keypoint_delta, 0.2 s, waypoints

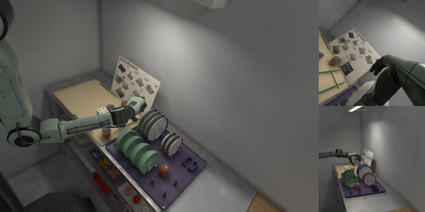R 0 718 808, 32 85 41, 21 -49 85, 75, tips 19 9 149, 31 103 150, 8 103 150, -13 48 79. Base. Camera 1729, 10 63 77, 99 -16 0

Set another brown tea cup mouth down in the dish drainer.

R462518549527494497495492511t500500500i500500500m500500500r500500500 B500500500
